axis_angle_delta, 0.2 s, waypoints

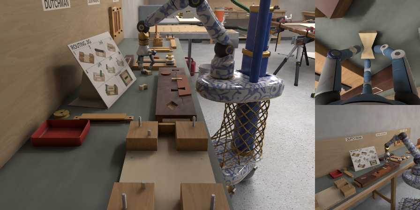R 508 -148 27, 0 0 -100, 100 -6 0, 36, tips 0 -26 147, 22 13 147, -23 13 147. Base. Camera 873 1325 444, -27 -88 -40, -96 29 -1

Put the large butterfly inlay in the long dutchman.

position: 0.0 -0.1 0.1; rotation: 0.57 -0.46 0.68 0.5; gripper: 0.9; thumb: 0.0 0.9 0.0; index: -0.8 -0.5 0.0; middle: 0.8 -0.4 0.0
base: 0.0 0.0 0.0
